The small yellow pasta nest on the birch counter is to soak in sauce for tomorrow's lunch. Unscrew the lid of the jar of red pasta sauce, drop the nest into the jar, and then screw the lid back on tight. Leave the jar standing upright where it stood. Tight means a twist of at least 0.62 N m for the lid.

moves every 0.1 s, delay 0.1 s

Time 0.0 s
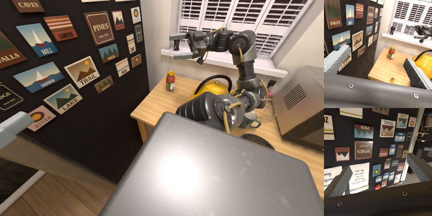C547 R509541380401507488513532406110e598582345 L433532282516507598598507484110e378520166

hold
R500498500 L500498500
R500493500e500493500 L500493500e500493500
R500486500e500486500 L500486500e500486500
R500478499e500479500 L500478499e500479500
R500473499e500475501 L500473499e501474499
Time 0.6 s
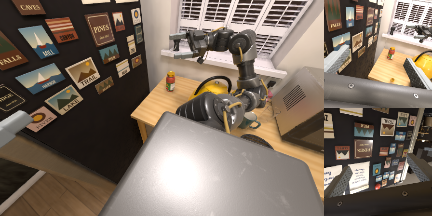C547 R509541381401507488513532406110e598582346 L433532282516507598598507484110e378520166

R500471499e500473502 L500471499e502471499
R500473500e500474501 L500474500e501473499
R500477500e500477500 L500477500e500477500
R500477500e500477500 L500477500e500477500
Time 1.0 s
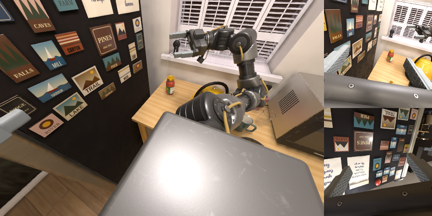C547 R509539380401507488513532406110e598580346 L433531282516507598598507484110e379518166

R500478500e500478500 L500477500e500478500
R500477500e500478500 L500477500e500478500
R500478500e500479500 L500478500e500479500
R500479500e500479500 L500480500e500479500
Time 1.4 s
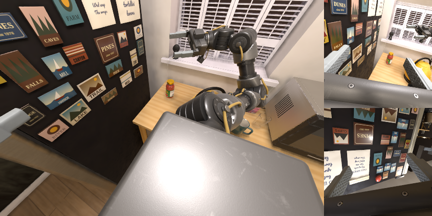C547 R509539380401507488513532406110e598580346 L433530282516507598598507484110e379518166

R500480500e500480500 L500480500e500479500
R500480500e500480500 L500479500e500479500
R500480499e500480500 L500479499e500480500
R500482499e500481498 L500483499e498483501
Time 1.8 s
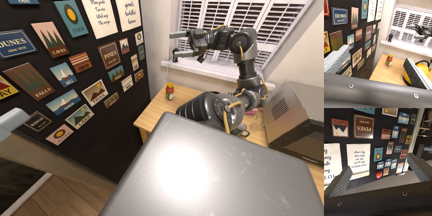C547 R509539381401507488513532406110e598580346 L433530282516507598598507484110e379518166

R500488499e500486497 L500489499e497489502
Le498495502
hold
hold
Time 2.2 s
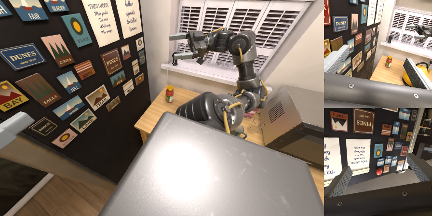C547 R509541380401507488513532406110e598583345 L433533282516507598598507484110e378521166

hold
hold
hold
R500500500499500500500
R499500502497500499500
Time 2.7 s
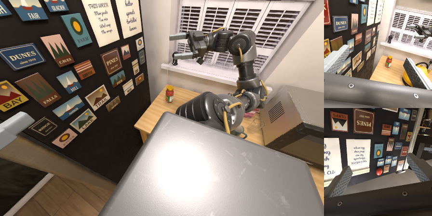C547 R509541380401507488513532406110e598582345 L433532282516507598598507484110e378520166

R497501505494500499500
R496502507490501498500
R495504510486501497500
R493505512482502496500
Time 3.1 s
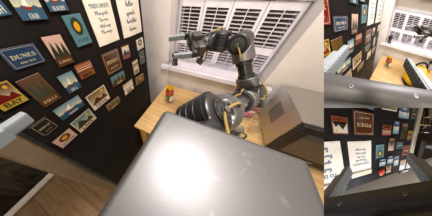C547 R508542382401508488513522403110e597581347 L433532282516507598598507484110e378521166

R491507515479502496500
R490508517476503495500
R489510520472503493500
R487513522468504492500
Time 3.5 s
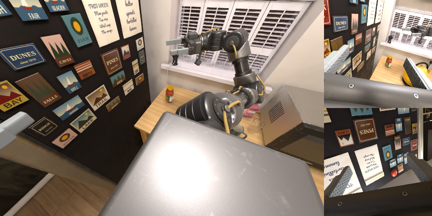C547 R504545388401511488511492401110e595578351 L433532282516507598598507484110e378521166

R485516523465505491500
R485519524463506490500
R484521526461507489500
R483524527458509488500
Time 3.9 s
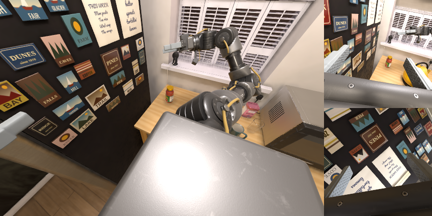C547 R499551398402517488501446416110e591573358 L433532282516507598598507484110e378520166

R482528527456511487500
R483532527454513485500
R484535526454514484500
R485538526453516483500
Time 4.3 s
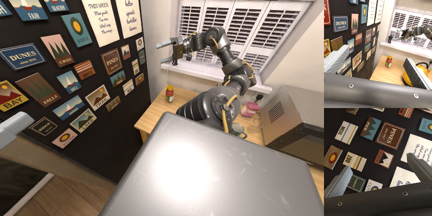C547 R493561407404526488482413455110e587569363 L433532282516507598598507484110e378520166

R486541525452519482500
R488543525452521481500
R491545524453524480500
R494547522454526479500
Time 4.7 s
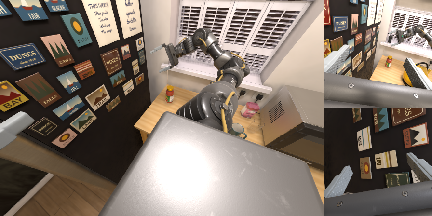C547 R487577417410541488457412522110e579563370 L433532282516507598598507484110e378520166

R497548520456528478500
R500547519458530477500
R504547518460532477500
R508545517462534477500
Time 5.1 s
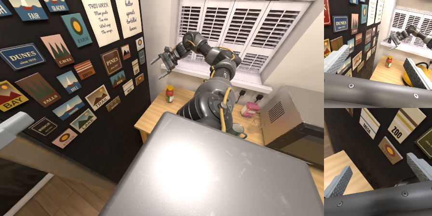C547 R486597426422562489460465585110e567557378 L433532282516507598598507484110e378520166

R511543516466536477500
R514540515469537477500
R517537514472537477500
R519533513475538477500
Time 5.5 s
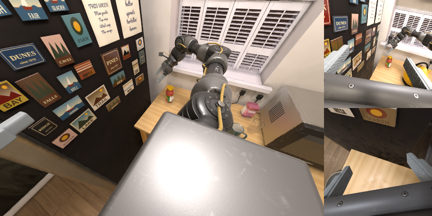C547 R490612431437577490497510599110e560554382 L433532282516507598598507484110e378520166

R520529513479538478500
R521525512483537479500e477494506
R522522512486537480500e477494506
R522517512489535482500e478494505
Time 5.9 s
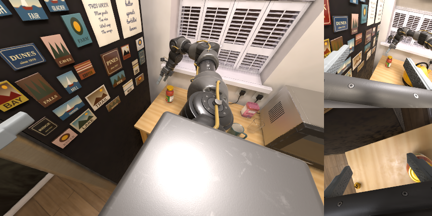C547 R498624437457590491551532580110e549552385 L433532282516507598598507484110e378520166

R522515511491534483500e478496504
R521511511493532484500
R519508510495530485500
R518505509497527486500
